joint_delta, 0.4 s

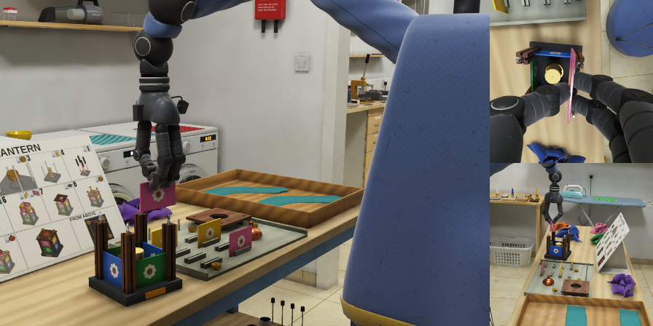R joints 123 11 -106 111 -69 28 18, 611 109 238, -3 0 -100, -99 14 3, 0, tips 0 -11 176, 15 9 177, -15 9 178. Torso joints 626. Camera -242 975 506, 58 -79 -19, -80 -59 2

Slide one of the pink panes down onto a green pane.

R489472510486507498530500t500514493i500491496m500489495
